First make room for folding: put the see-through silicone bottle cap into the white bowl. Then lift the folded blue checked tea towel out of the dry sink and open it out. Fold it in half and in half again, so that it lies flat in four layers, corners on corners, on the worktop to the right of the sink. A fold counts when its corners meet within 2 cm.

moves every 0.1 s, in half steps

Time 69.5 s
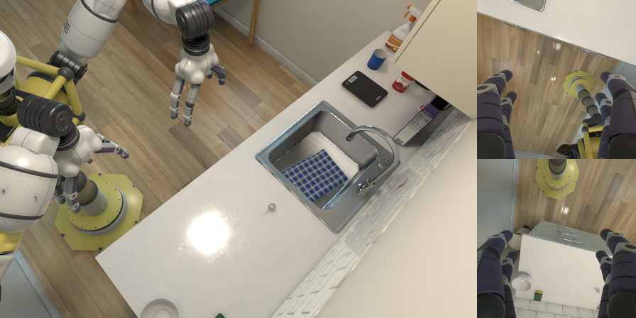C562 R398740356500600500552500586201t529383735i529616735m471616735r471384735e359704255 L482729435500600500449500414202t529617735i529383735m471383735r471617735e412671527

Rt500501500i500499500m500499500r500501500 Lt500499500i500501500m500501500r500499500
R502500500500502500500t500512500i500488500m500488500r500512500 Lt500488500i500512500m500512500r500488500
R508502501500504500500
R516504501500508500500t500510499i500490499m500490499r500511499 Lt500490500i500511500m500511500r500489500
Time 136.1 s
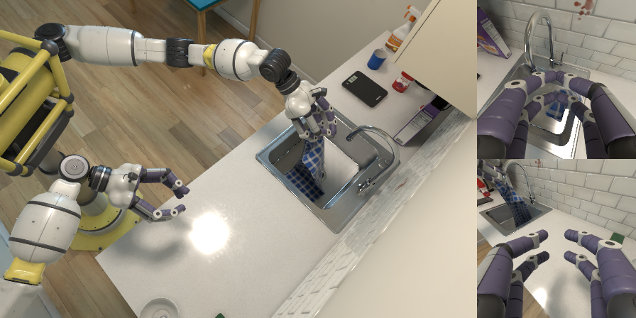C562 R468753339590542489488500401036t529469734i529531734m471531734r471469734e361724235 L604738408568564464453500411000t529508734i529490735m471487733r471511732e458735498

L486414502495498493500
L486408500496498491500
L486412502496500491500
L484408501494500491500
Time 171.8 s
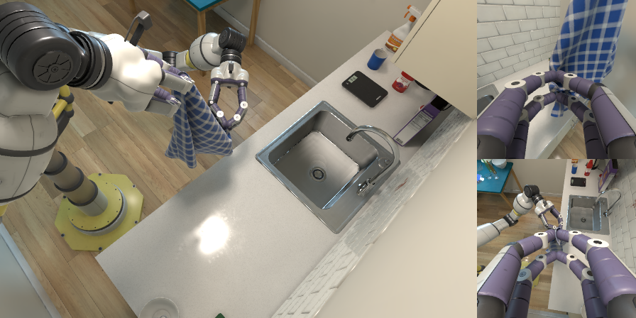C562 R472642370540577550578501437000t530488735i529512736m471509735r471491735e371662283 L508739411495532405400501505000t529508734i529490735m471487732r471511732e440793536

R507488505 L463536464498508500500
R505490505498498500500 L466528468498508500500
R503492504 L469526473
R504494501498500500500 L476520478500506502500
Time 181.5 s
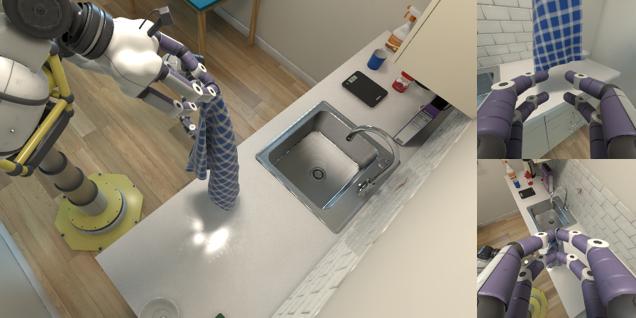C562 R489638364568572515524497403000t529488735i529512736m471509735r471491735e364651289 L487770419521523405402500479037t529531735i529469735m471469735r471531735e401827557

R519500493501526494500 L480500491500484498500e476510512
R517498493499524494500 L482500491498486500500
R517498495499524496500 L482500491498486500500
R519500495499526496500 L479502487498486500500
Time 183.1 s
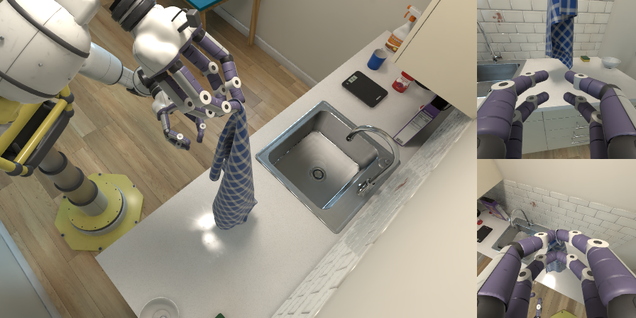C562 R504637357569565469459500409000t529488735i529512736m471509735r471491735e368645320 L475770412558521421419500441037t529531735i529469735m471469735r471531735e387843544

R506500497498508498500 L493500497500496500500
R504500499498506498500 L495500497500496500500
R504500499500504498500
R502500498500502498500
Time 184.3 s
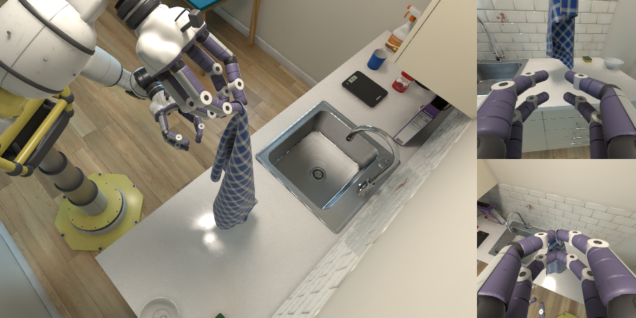C562 R505638356569564465455500411000t529488735i529512736m471509735r471491735e368645323 L474770412560521423421500439037t529531735i529469735m471469735r471531735e387844541

hold
hold
hold
hold
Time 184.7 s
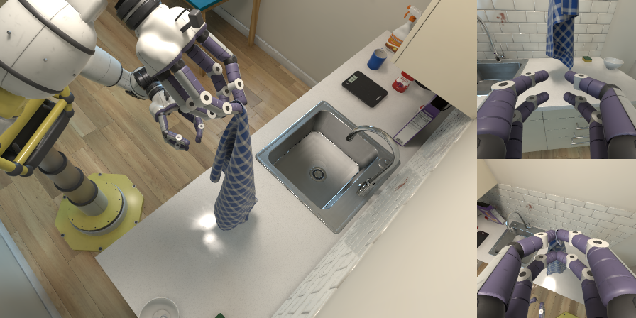C562 R505638356568564465455500411000t529488735i529512736m471509735r471491735e368645323 L474770412560521423421500439037t529531735i529469735m471469735r471531735e387844541

hold
L500500498t500499500i500502500m500501500r500499500
L505500493t500497499i500505499m500505499r500495499
L514500487t500490496i500515495m500514495r500486495
L526500477500502500500t500496499i500506498m500506498r500494498e522494486
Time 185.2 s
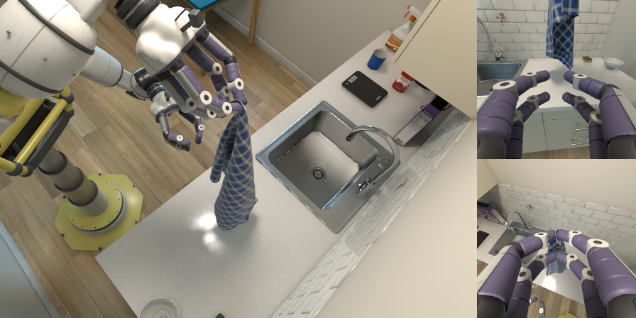C562 R505637356568564465454500411000t529488735i529512736m471509735r471491735e368645323 L475770410560521423421500439026t529527733i529475733m471474733r471525733e388844539

L536498465t500502501i500496501m500497501r500504501e533490478
L545496457500502500500i500492503m500493503r500508503
L552496450500504500500
L556498447
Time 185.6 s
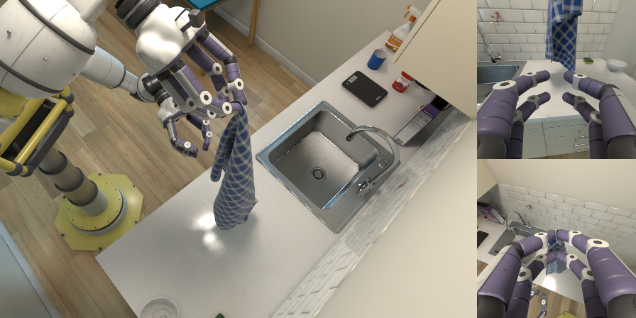C562 R505637356568564465454500411000t529488735i529512736m471509735r471491735e368645323 L484769402558521422420500440031t529528734i529472734m471472734r471528734e396841533

L556500447500504498500
L552498450
L546496453498502498500
L541498456
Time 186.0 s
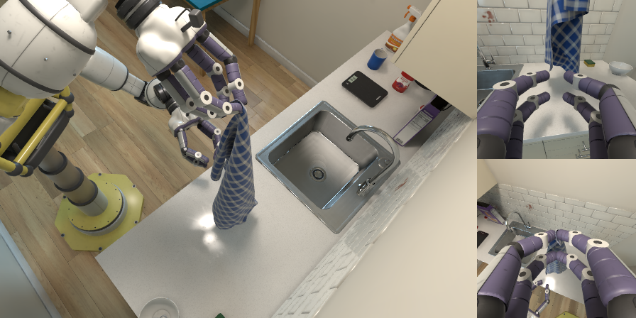C562 R505638356568564465454500411000t529488735i529512736m471509735r471491735e368645323 L495769391556521420418500443031t529528734i529472735m471472734r471529734e404838524

L536498461
L529498466500500500500
L523500471
L518500476
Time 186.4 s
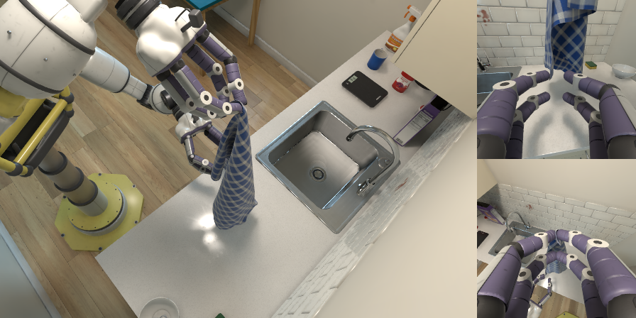C562 R505638356568564465454500411000t529488735i529512736m471509735r471491735e368645323 L502769383556521420418500443031t529528734i529472735m471472734r471529734e408836517

L513500479
L510500486
L507500493
L504500497
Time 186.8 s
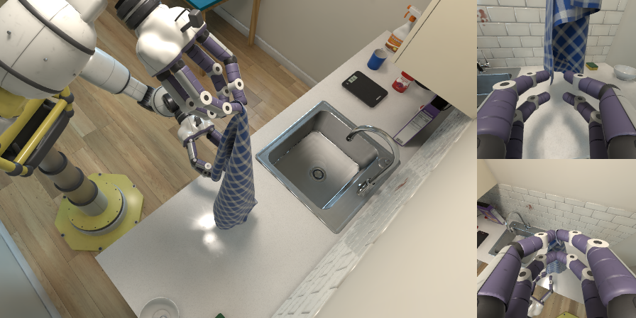C562 R505638356568564465454500411000t529488735i529512736m471509735r471491735e368645323 L504769380556521420418500443031t529528734i529472735m471472734r471529734e409836514

hold
hold
hold
hold
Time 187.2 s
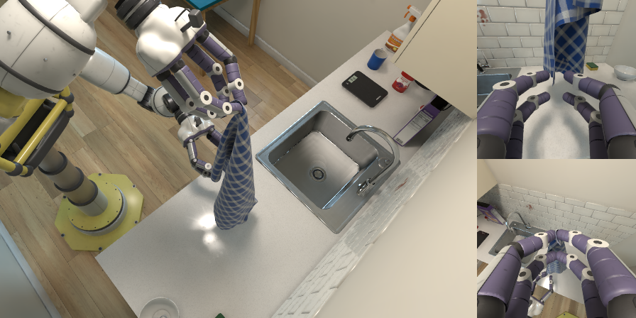C562 R505638356569564465455500411000t529488735i529512736m471509735r471491735e368645323 L504769380556521420418500443031t529528734i529472735m471472734r471529734e409836514

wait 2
Lt500496500i500505500m500504500r500496500
hold
Lt500496500i500505500m500505500r500496500
Lt500496500i500505500m500505500r500496500
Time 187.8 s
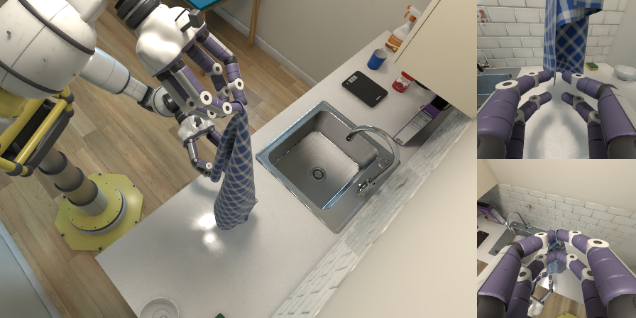C562 R505638356568564465455500411000t529488735i529512736m471509735r471491735e368645323 L504769380556521420418500443022t529524734i529477735m471476734r471525734e409836514

Li500505500m500505500r500496500
Lt500496500i500505500m500505500r500496500
Lt500496500i500505500m500505500r500496500
Li500505500m500505500r500496500
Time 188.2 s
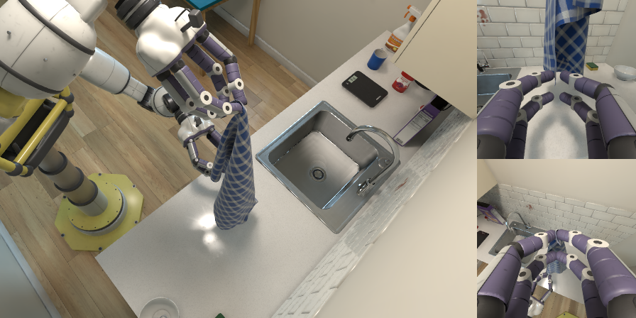C562 R505638356568564465455500411000t529488735i529512736m471509735r471491735e368645323 L504769380556521420418500443010t529519734i529483735m471482734r471520734e409836514

Lt500496501i500505500m500505500r500496500
Lt500496501i500505500m500505500r500496500
Lt500496500i500505500m500505500r500496500
Lt500494500i500505500m500505500r500495500
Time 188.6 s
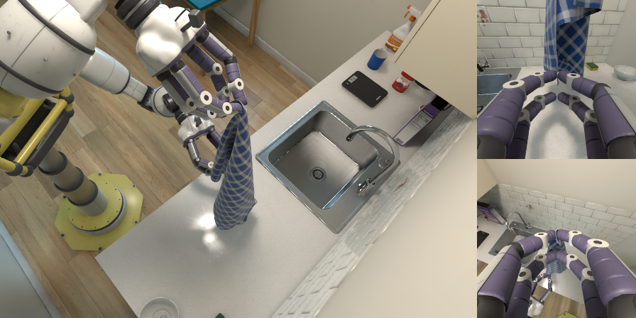C562 R505638356568564465455500411000t529488735i529512736m471509735r471491735e368645323 L504769380556521420418500443001t529514735i529488735m471488735r471515734e409836514

Lt500495500i500506500m500505500r500495500
Lt500494499i500507499m500505500r500495500
Lt500498499i500503499m500505500r500495500
Lr500494499
Lr500492499
Lt500489496i500514494m500513494r500487494
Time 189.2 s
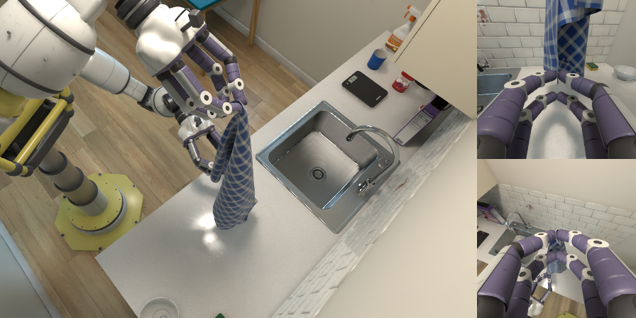C562 R505638356568564465455500411000t529488735i529512736m471509735r471491735e368645323 L504769380556521420418500443000t529514736i529488736m471490737r471512736e409836514

Lt500475489i500534483m500533482r500468483
Lt500463479i500551468m500551467r500451468
Lt500459476i500556463m500555463r500447464
Lt500460476
Lr500448465
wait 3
R498500498 L502494502
R495500497500498500500 L503488506502502500500
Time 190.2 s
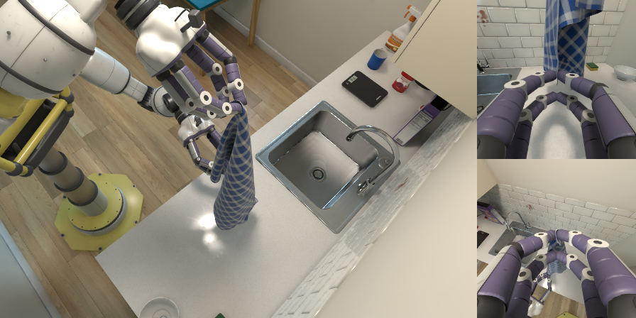C562 R505638356569564465455500411000t529488735i529512736m471509735r471491735e368645322 L504768380556521420418500443000t529513735i529488736m471492735r471510735e409836514

R491500496500496502500 L504478511504506501500
R487500494500494502500 L507470517507508503500
R482500493501492504500 L512460522511510504500
R480500489501490504500 L513452526513512506500e568430530
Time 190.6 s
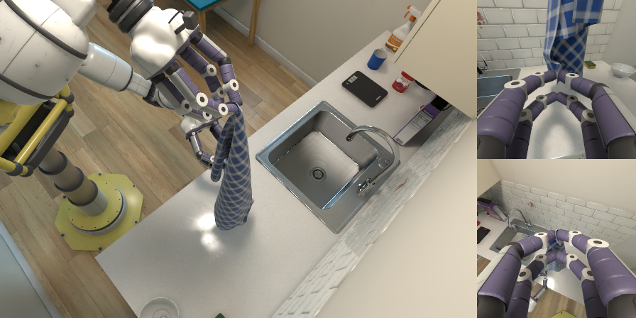C562 R502638355569565468459499409000t529488735i529512736m471509735r471491735e367644317 L506762383551526418415502448000t529513735i529489736m471492735r471510735e417829517

R475500486503488506500 L516440532514516508500
R472502489503486506500 L517434536516518507500
R469500485503484508500 L520424541518520507500
R467502484503484508500 L520418545519520507500
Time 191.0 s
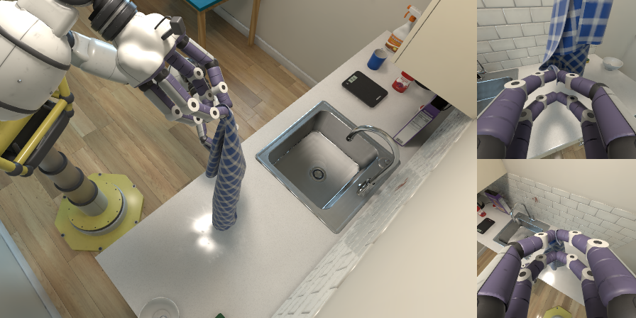C562 R496638352570567476469499405000t529488735i529512736m471509735r471491735e364644306 L509748391539537416409503459000t530513735i529489736m471492735r471510735e432811523

R465502484504484509500 L522414545520522509500
R464502482502484510500 L522416543522522508500
R465502484502482510500 L522418543521520506500
R463506484502482510500 L520424541519518507500
